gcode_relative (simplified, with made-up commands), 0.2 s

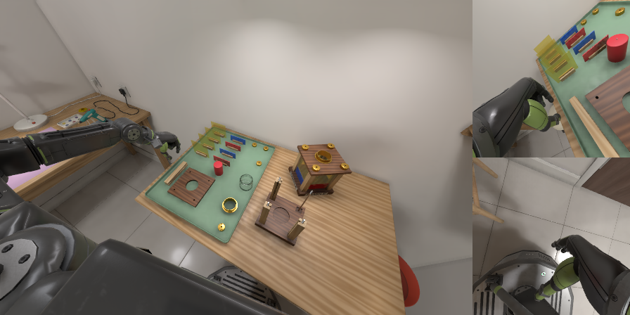R -64 -311 445, 37 52 -77, -37 -67 -64, 96, tips 15 -12 123, 21 106 124, 4 106 125, -13 107 122, -28 104 102. L 458 444 917, 0 -1 -100, -98 21 0, 17, tips 15 -25 124, 15 -69 126, 6 -44 74, -10 -40 66, -22 -39 60. Base. Head 19 48. Camera 93 27 1425, 63 22 -74, 32 -95 0

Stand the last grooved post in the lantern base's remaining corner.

T2 G91 G1 X-6.0 Y1.1 Z0.3 A0.2 B0.0 C8.4 S16.8
